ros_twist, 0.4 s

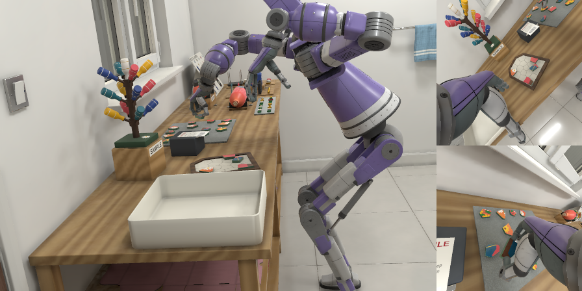R 559 -78 110, -7 6 -100, 71 -70 -9, 26, tips 17 19 107, 16 75 107, 6 45 64, -10 42 57. L 231 412 285, -27 18 -94, -94 16 30, 96, tips 15 12 123, 21 -106 124, 4 -106 125, -12 -107 122. Base. Camera 166 1962 560, 15 -95 -27, -99 -13 -11

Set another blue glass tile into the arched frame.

right_twist: {linear: {x: -0.104, y: 0.258, z: 0.017}, angular: {x: 0.00, y: 0.00, z: 1.83}}
right_gripper: {position: 0.011}
right_thumb: {thumb_x: 0.000, thumb_y: 0.000, thumb_z: 0.000}
right_index: {index_x: 0.000, index_y: 0.000, index_z: 0.000}
right_middle: {middle_x: 0.000, middle_y: 0.000, middle_z: 0.000}
right_ring: {ring_x: 0.000, ring_y: 0.000, ring_z: 0.000}
left_twist: {linear: {x: 0.000, y: 0.000, z: 0.000}, angular: {x: 0.00, y: 0.00, z: 0.00}}
left_gripper: {position: 0.096}
left_thumb: {thumb_x: 0.000, thumb_y: 0.000, thumb_z: 0.000}
left_index: {index_x: 0.000, index_y: 0.000, index_z: 0.000}
left_middle: {middle_x: 0.000, middle_y: 0.000, middle_z: 0.000}
left_ring: {ring_x: 0.000, ring_y: 0.000, ring_z: 0.000}
cmd_vel: {linear: {x: 0.000, y: 0.000}, angular: {z: 0.000}}
